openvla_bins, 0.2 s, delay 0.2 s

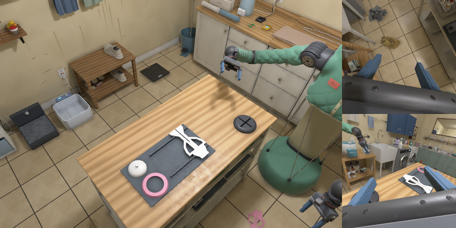R 366 -241 1477, -16 80 -58, -91 -35 -24, 110. L 621 474 1093, -41 77 49, -10 -57 82, 78. Base. Camera 2124, 1 -66 -75

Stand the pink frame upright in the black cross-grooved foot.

128 128 128 128 128 128 255 131 134 166 120 148 137 182 128 128 128
